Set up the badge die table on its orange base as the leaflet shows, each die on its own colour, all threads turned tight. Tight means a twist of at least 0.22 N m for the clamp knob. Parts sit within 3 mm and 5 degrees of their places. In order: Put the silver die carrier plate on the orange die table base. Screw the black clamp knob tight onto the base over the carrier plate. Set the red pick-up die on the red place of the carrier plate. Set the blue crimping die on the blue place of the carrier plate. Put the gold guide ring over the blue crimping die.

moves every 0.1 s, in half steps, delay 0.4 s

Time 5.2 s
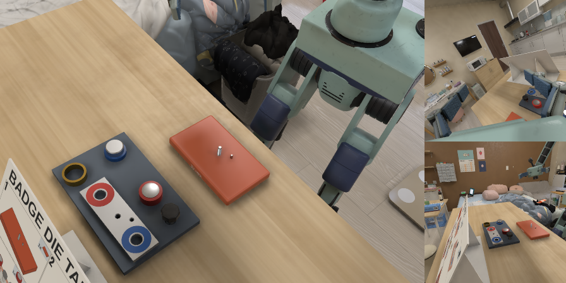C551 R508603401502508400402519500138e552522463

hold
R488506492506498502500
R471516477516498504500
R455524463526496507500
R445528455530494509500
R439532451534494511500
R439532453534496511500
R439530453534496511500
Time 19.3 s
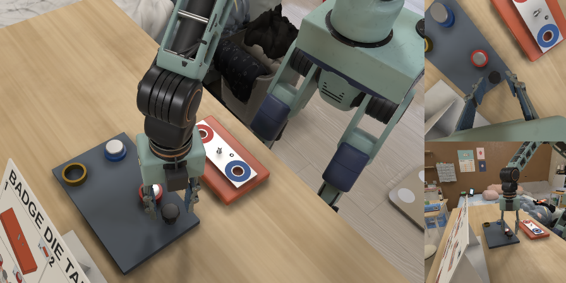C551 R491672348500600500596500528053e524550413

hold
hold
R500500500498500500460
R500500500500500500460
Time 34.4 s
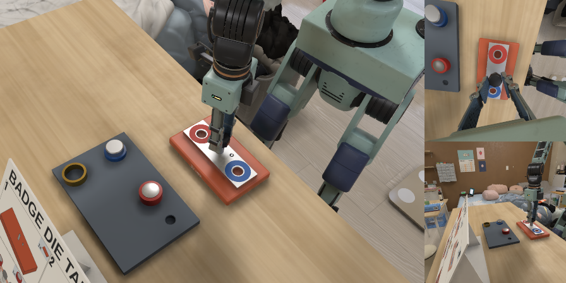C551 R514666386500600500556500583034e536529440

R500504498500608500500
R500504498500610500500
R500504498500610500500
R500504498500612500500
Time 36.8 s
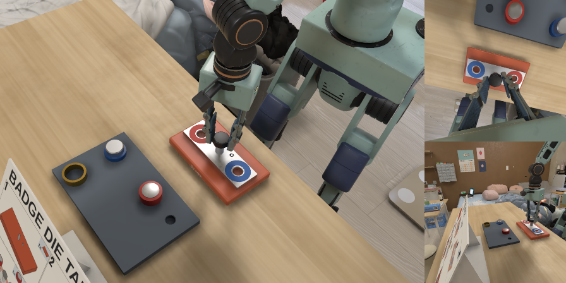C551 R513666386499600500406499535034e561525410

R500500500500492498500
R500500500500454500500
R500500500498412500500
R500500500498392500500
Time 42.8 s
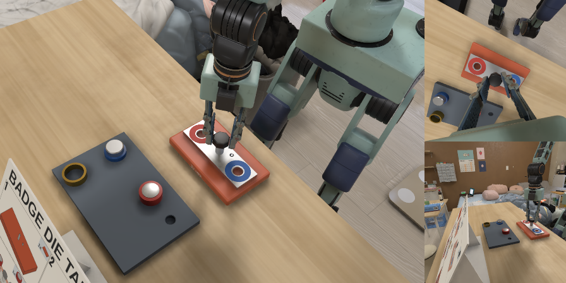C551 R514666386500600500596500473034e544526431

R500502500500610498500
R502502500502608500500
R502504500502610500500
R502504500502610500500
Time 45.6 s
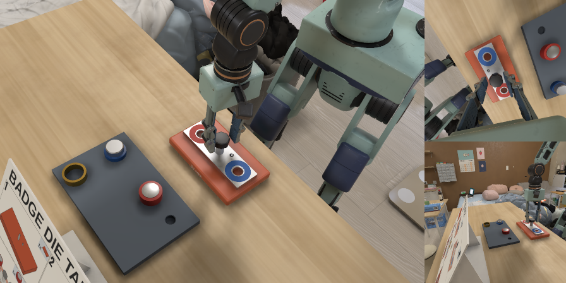C551 R514667386500600500419500442045e556524415

R500500500500390500500
R498500500498390500500
R498500502500390500500e475504529
R500500500500390500500
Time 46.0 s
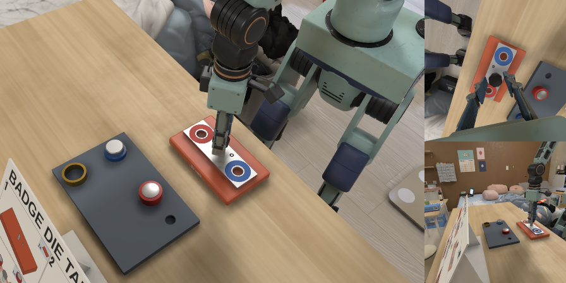C551 R514666386500600500488500401045e552524421

R500500500500390498500
R500500500500388498500
R500500500498390500500
R500500500498392500500
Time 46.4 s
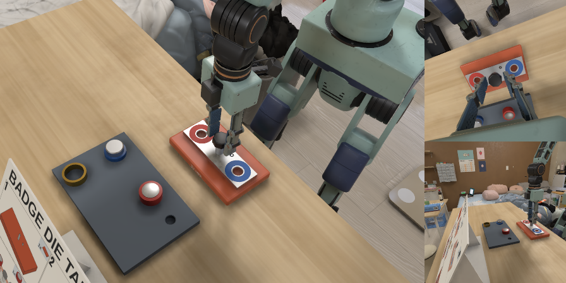C551 R514666386499600500566501425045e548525426

R500500500500390500500
R498500500500390500500
R498500500500392500500e473514533
R500500500500392500500
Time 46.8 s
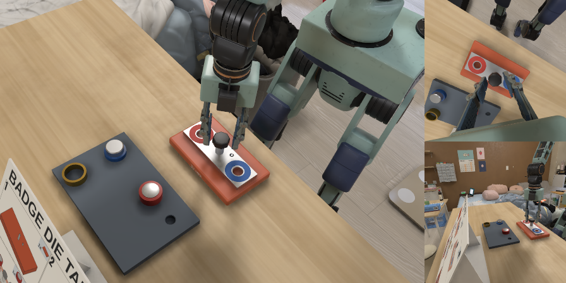C551 R514666386500600500600500499045e543526432

R500500500500392500500
R500500500500390500500
R500500502500390500500
R500500500500392500500
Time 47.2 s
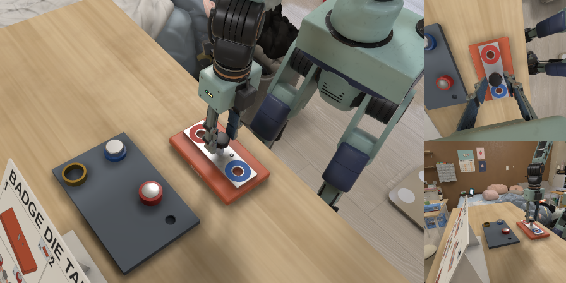C551 R514666386500600500568500574045e537529438

R500500500500390498500e465528537
R498500500500390498500
R498500500498390500500
R500500500498392500500
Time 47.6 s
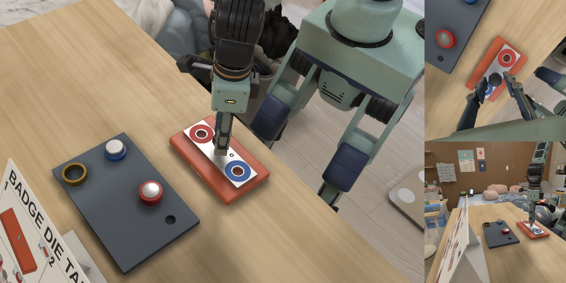C551 R514666386500600500491500600045e532532444

R500500500500416500500
R498500500500458500500
hold
hold
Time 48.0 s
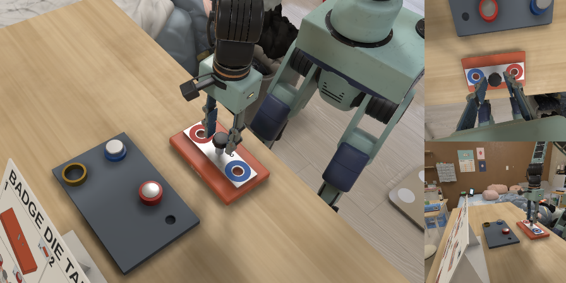C551 R514666386500600500420500560045e525538452

R500500500500500500460
R500500500500500500460
R500500500500500500460
R498500502500502502465
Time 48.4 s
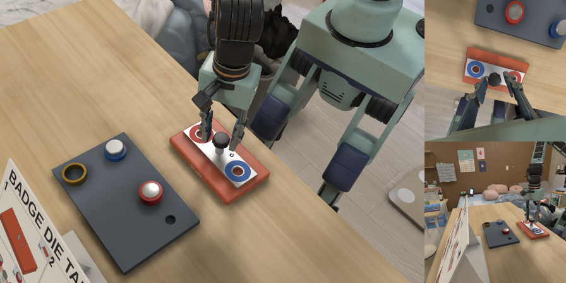C551 R514666386500600500406500535045e522542455

R498500500500510502500
R498500502502546500500
R498502502502588500500e519478476
R498502502502608500500
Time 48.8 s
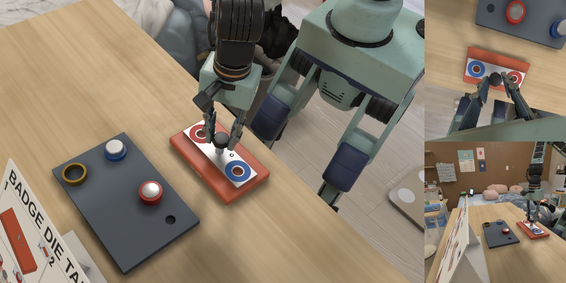C551 R514666385500600500406500535034e522542455

R498502502500612500500
R500502500500612500500
R500502500502612500500
R500502500502612500500
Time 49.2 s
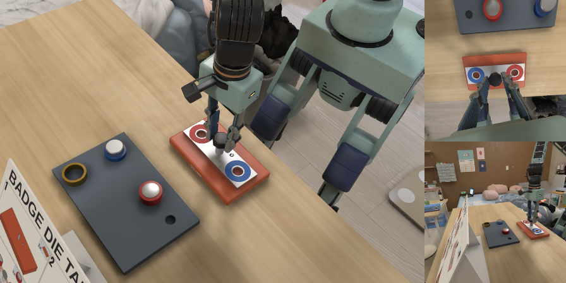C551 R514666385500600500430500572034e525539453

R500502500502610500500
R500502500502610500500e525484469
R500502500502612500500
R502502500502608500500
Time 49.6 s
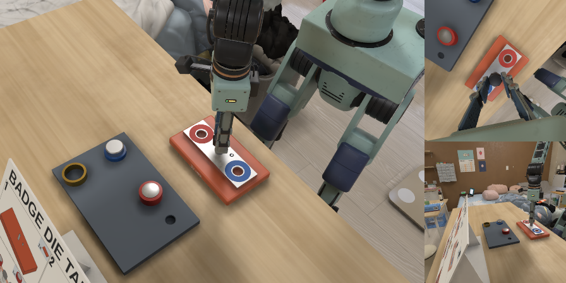C551 R514666386501600500507500600034e531533446

R502502500502610500500
R502502500502612500500
R500502498502610498500
R500504498502610498500
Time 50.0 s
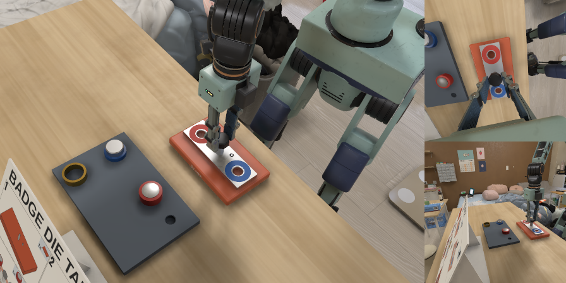C551 R514666386500600499579500562034e537529439

R500504498502610498500
R500504500500610498500
R500504500500610500500e514498480
R502504500500608500500
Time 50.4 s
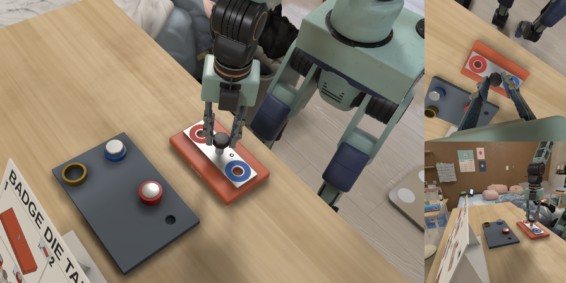C551 R514666386499600500598500482034e543526432

R502504500500610500500
R502504500500608500500
R502504500500610498500
R502504500500610498500
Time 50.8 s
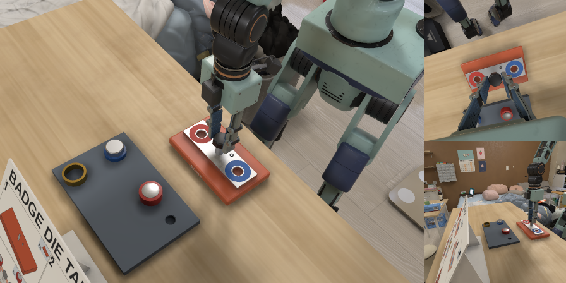C551 R514666386500600500552500415034e548525426

R502504500502610500500
R502504500502612500500
R502504500502612498500
R502504500502608498500
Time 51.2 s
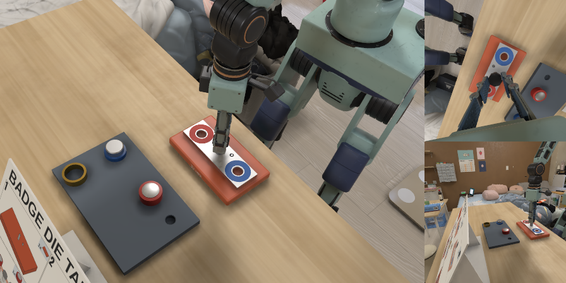C551 R514666386500600500473500404034e552524421

R504504500502610498500
R504504500502608498500e513504476
R504504500502608496500
R504506500502598496500
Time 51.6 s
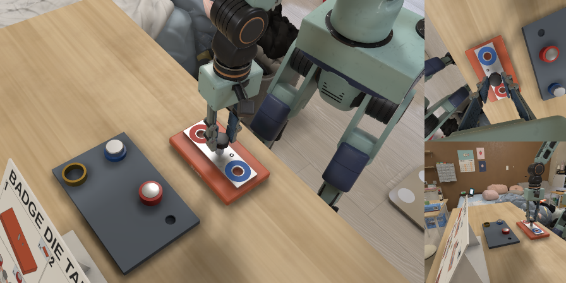C551 R514666386499600499410499457034e556524416

R504506500502582496500
R504506500502566496500
R504506500500550498500
R506506500500530498500
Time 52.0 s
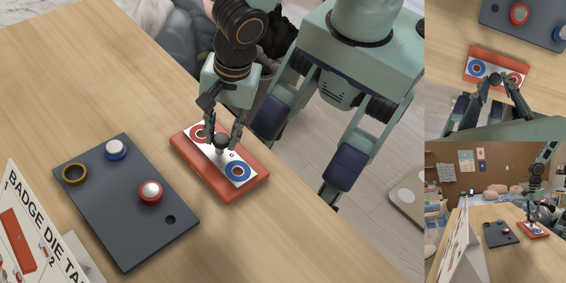C551 R513666386499600499407499536034e560525411

hold
hold
R506506500500502498515
hold
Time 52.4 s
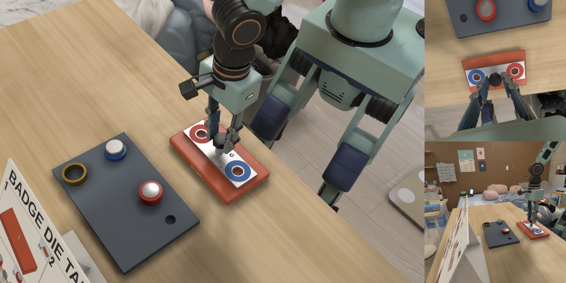C551 R513666385499600500431499572034e563526407

hold
hold
hold
hold
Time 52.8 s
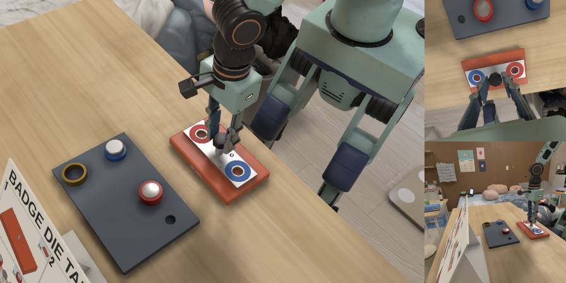C551 R514666386499600500432500573039e563526407

R500478500500500500512
R496460498
R476464483498500502500
R453482465494500506500
R435498450486500516500
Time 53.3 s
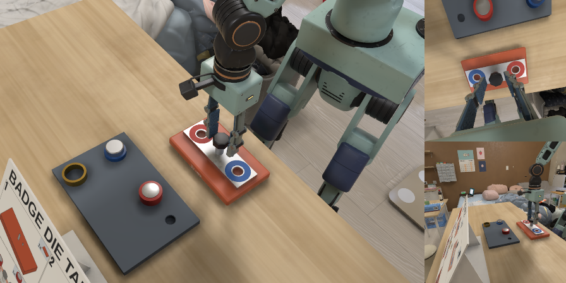C551 R514667386500600500432500574049e563526407

R431508446479500524500
R437512450475498527500
R447512459473498527500
R461510471477500525500
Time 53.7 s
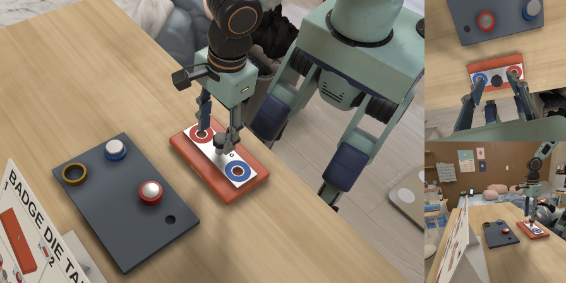C551 R509660382497600498432500574061e564524409

R469508477479500524500
R474506479482500520500
R476504485484500518500
R478504487486500518500
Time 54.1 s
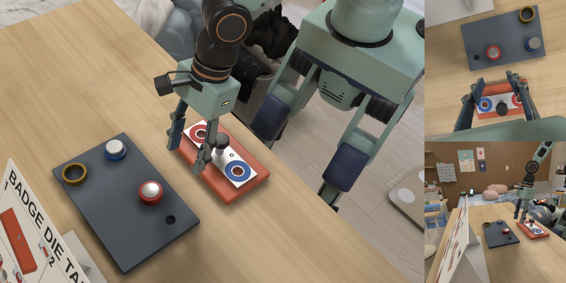C551 R495662371480596481431500573061e558526410

R480504486486500518500
R478506483482498518500
R476510481477498521500
R474512479475500523500
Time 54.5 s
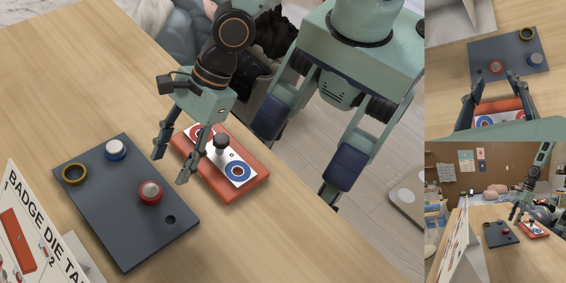C551 R489664367466589469432500573061e546527422

R482512484477500521500
R492510490484498516500
R498508496490498510500
R498504498494500506500
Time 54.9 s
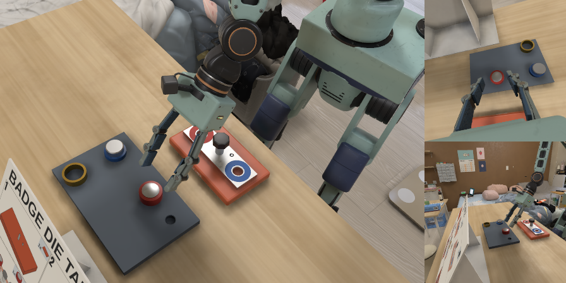C551 R485666364454578458432499573061e530535436

hold
R502502500
R502502500
hold
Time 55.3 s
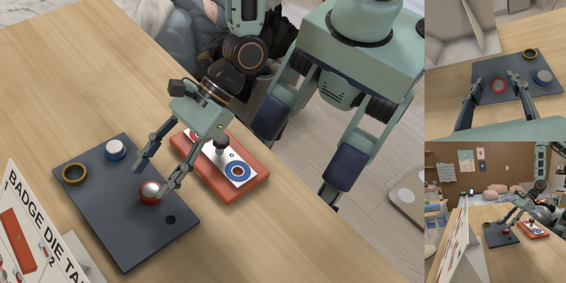C551 R482668361445567449432500573061e519545442

hold
R498522502
R498540504
R498540504
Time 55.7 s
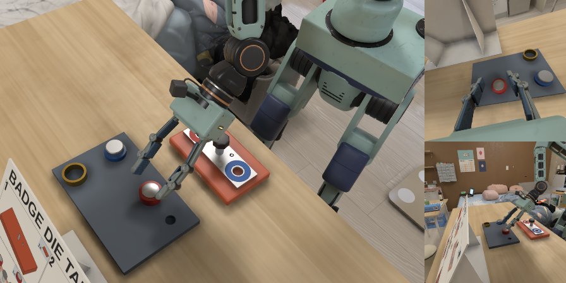C551 R482669361445565448432500573061e518547443

R498530502
R498518500
R500510500
hold
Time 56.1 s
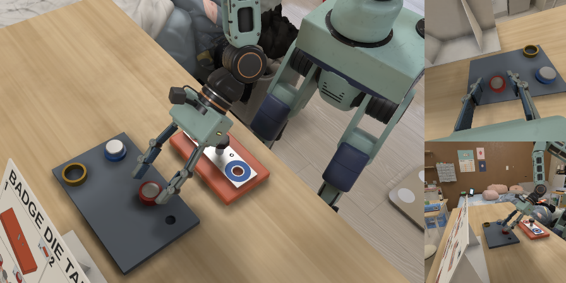C551 R482674362445566449432500573061e515551443

hold
hold
R500500500500500500460
R500500500500500500460
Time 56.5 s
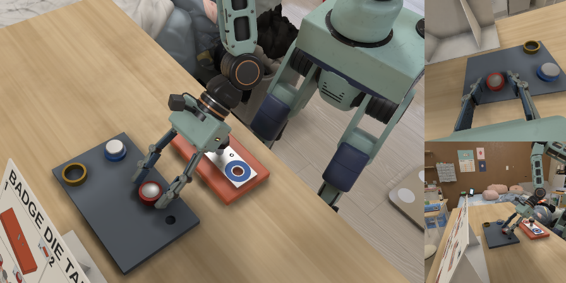C551 R482678362445565449432500573061e512555442

R500500500500500500460
R500500500500500500460
R500502500500500500490
R500502500500500500490
R500502500500500500490
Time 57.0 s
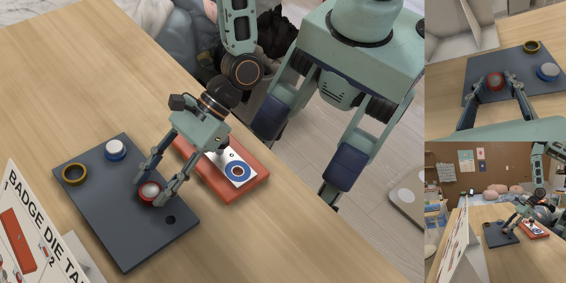C551 R482678362445566449432500573045e512555442

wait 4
R500482500
R502462502500498500500
R508448510500488500500
R515444524500478500500
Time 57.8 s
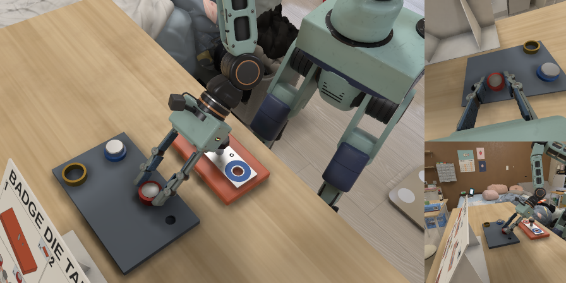C551 R482678362445565448432500573045e512556443

R525446545500470500500
R535452561500466502500
R542462569500464502500
R544470573498462500500
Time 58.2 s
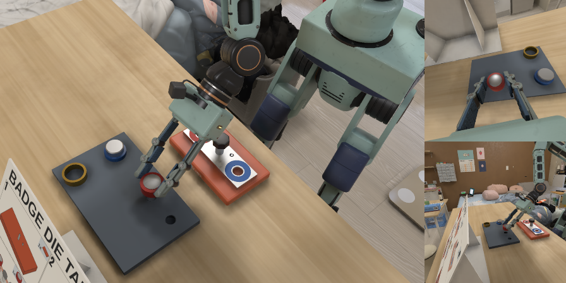C551 R483670363448566446428500569045e516549446

R544480575498462500500
R544490577498462500500
R542506575498462502500
R534520569498464502500
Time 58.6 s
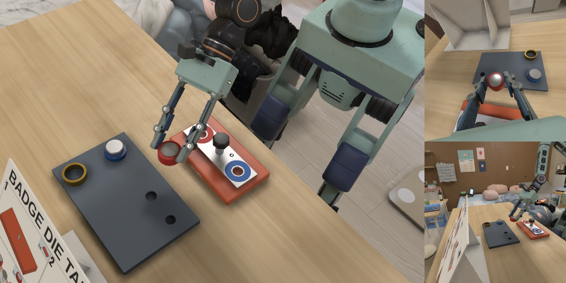C551 R491660377464566435413500549045e526541468

R525534551498470502500
R513540526498478502500
R508534510500484500500e497564526
R502518504e496536510
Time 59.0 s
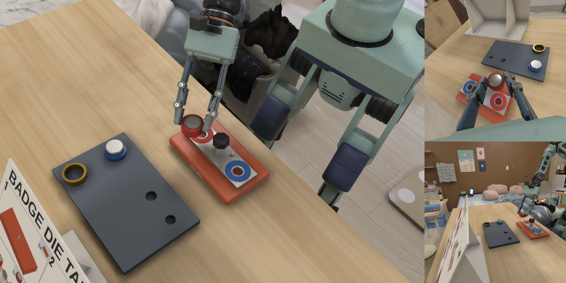C551 R500660393483566427402500522045e537554503

R500506502500498500500e498512502
Re500502500
hold
hold
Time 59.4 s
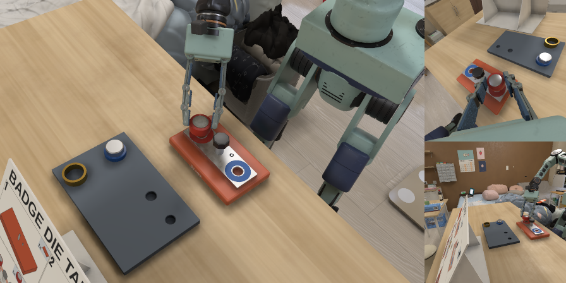C551 R504668399495566425400500507045e541574519

R504502502
R508508504
R508508504
R502506502
R500506502
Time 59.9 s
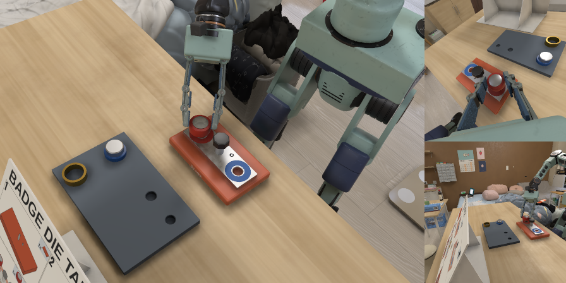C551 R504669399495566425400500506045e541576519

R500508500
R500510500
R498512500
R498510500
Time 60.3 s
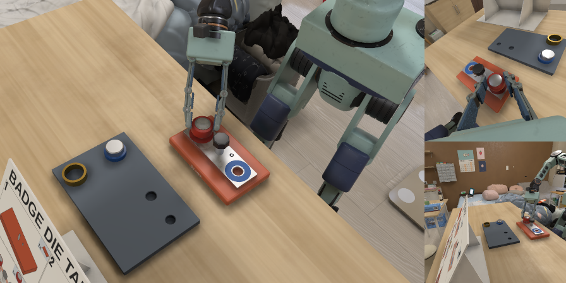C551 R505670399495566425400500506045e541576520

R500508500
hold
hold
R500504500500500500510
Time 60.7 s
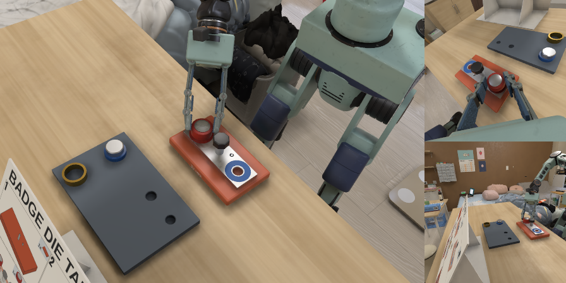C551 R505673400495566425400500506045e540578520

hold
hold
hold
hold
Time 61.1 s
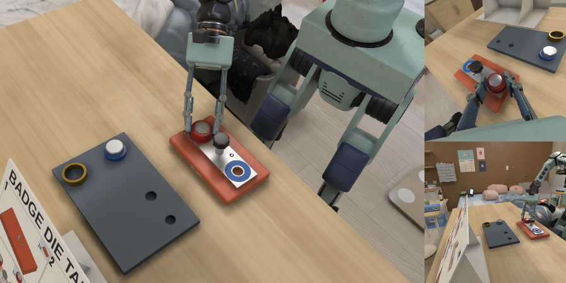C551 R505674399495565425400500506045e540579520

hold
R500478500502500500497
R498460498
R482462494500510500500
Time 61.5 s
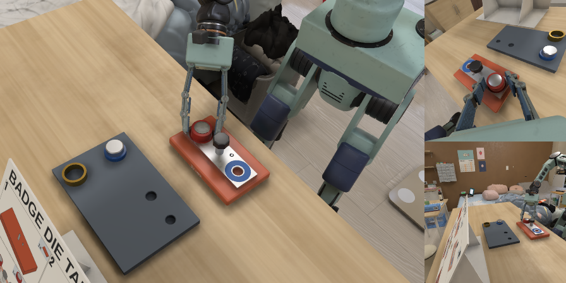C551 R505674399495565425400500506055e540579520

R460472489498520500500
R442486483498526500500
R428492478500532500500
R425496476500536500500
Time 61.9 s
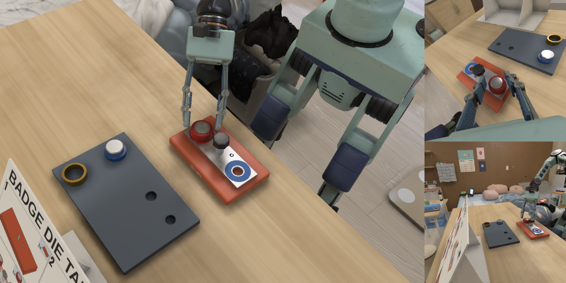C551 R504668399494566425400500507052e541575519

R427498476500536500500
R424500478500534500500e458444405
R422502478500534500500e460452399
R422506478500536502500
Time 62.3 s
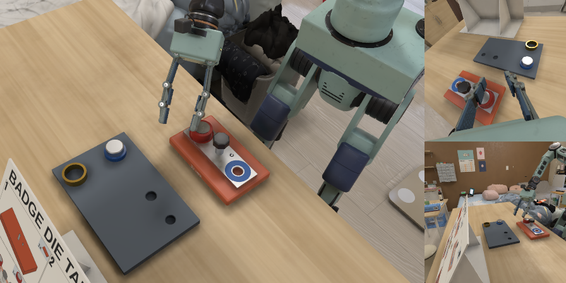C551 R491665395479566428404500528052e536564510

R426510480500536502500
R438514485500530500500
R454516489500524500500
R474514495502516500500
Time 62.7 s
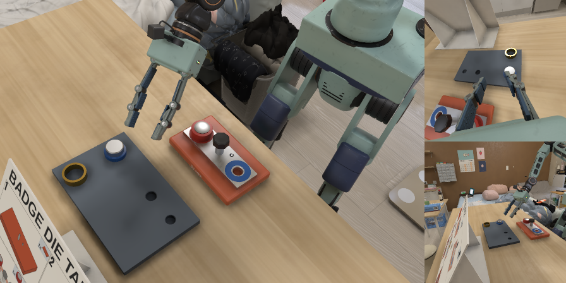C551 R474666390461566435415501552052e527552490

R490512498502508500500
R498506500
hold
hold
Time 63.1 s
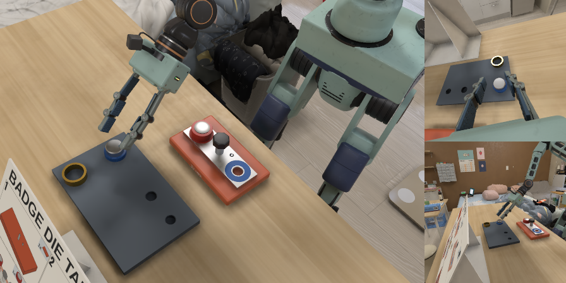C551 R462668387449565444427501568052e520550474

hold
R500514500
R500526500
R498526500
R500518500
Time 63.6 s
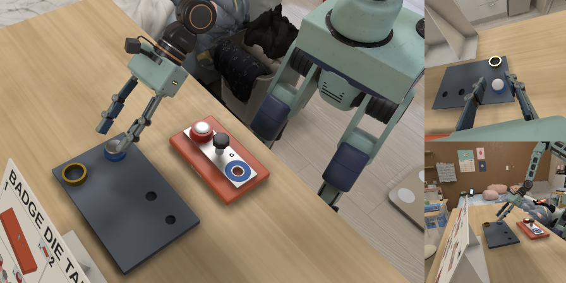C551 R461670387447565446428500570052e519550470

R500512500
R500508500
hold
hold
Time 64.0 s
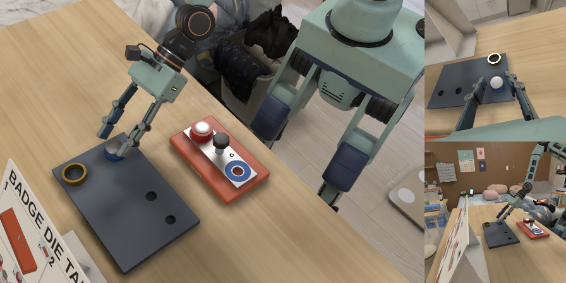C551 R461674387448566446428500569052e516553471

hold
R500500500500502500460
R500500500500502500460
R500500500500500500460
R500500500500500502460
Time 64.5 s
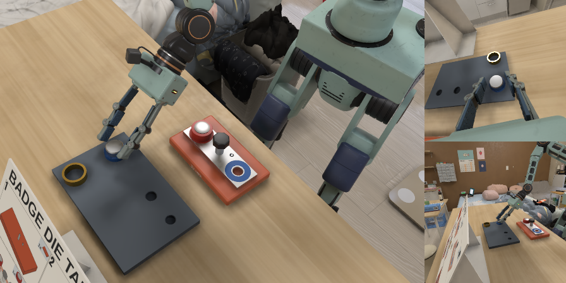C551 R461676387448566446428500570052e515555471

R500500500500500500464
R500500500500500500500
hold
hold
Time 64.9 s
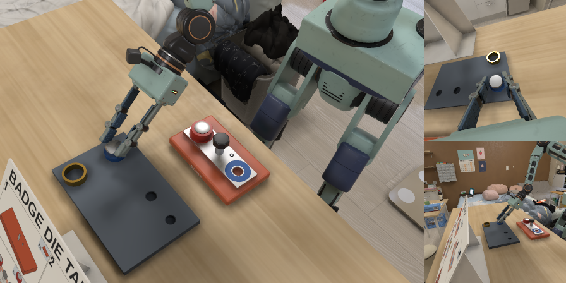C551 R461676387447566446429500570036e515555470

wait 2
R500480500
R502462500
R512460498500510500500
R524470495500522500500e523452445
